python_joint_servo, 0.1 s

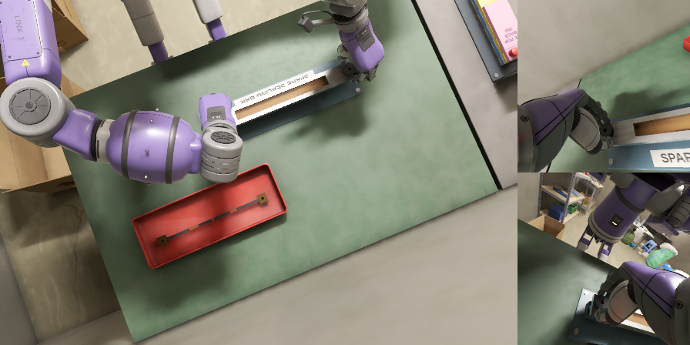R joints 122 17 -99 79 129 -93 -106, 441 -13 69, 1 -1 -100, -97 24 -1, 20, tips 15 28 124, 23 64 125, 6 63 125, -10 40 61. L joints 139 80 -117 135 50 -76 83, 443 307 68, -1 0 -100, -93 -37 1, 20, tips 15 -28 124, 24 -63 125, 6 -62 124, -10 -40 60. Torso joints 380. Base. Camera 649 -2 933, -8 4 -100, 38 92 1
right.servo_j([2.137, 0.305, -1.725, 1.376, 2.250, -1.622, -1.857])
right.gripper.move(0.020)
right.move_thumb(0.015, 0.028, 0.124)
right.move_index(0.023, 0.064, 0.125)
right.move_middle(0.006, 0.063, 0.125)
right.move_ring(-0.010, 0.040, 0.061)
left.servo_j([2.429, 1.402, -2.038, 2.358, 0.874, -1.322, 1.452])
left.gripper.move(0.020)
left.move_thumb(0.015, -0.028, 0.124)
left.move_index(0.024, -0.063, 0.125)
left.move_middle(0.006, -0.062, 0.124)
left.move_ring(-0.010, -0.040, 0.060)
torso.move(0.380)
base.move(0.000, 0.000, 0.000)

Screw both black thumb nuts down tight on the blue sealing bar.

right.servo_j([2.142, 0.461, -1.738, 1.531, 2.272, -1.334, -1.501])
right.gripper.move(0.005)
right.move_thumb(0.017, 0.044, 0.120)
right.move_index(0.022, 0.058, 0.123)
right.move_middle(0.006, 0.055, 0.122)
right.move_ring(-0.010, 0.041, 0.058)
left.servo_j([2.434, 1.545, -2.028, 2.293, 1.041, -0.997, 0.824])
left.gripper.move(0.005)
left.move_thumb(0.017, -0.043, 0.119)
left.move_index(0.023, -0.056, 0.123)
left.move_middle(0.006, -0.057, 0.123)
left.move_ring(-0.010, -0.041, 0.058)
torso.move(0.382)
